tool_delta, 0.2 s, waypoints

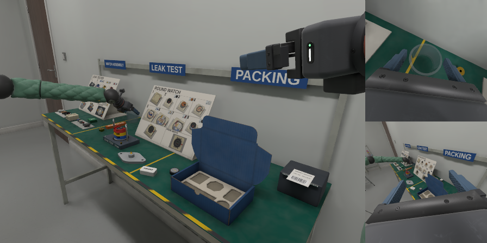R 147 1 309, -19 11 98, 97 -15 21, 110. L -334 374 1330, 37 64 68, 88 0 -48, 93. Base. Camera 438, 0 31 95, 100 -1 0

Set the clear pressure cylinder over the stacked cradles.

R500500500500500500500 L491500508500500500500
